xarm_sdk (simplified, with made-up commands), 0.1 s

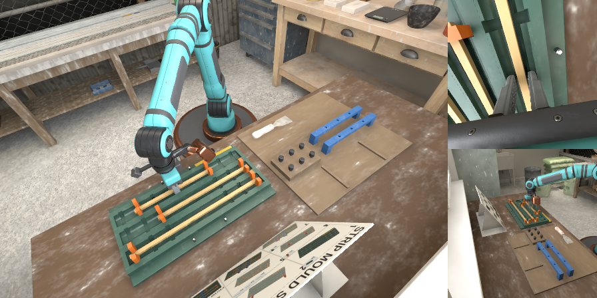R 382 -640 38, 0 0 -100, -93 36 0, 19. Base. Camera 822 -851 695, -45 50 -74, 80 59 -9
arm.set_servo_cartesian([381.9, -640.0, 37.7, 180.0, 0.2, -110.9])
arm.set_gripper_position(145)
base.move(0.0, 0.0, 0.0)

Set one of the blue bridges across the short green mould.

arm.set_servo_cartesian([390.6, -624.9, 73.6, 180.0, 0.2, -110.9])
base.move(0.1, 0.0, 0.0)
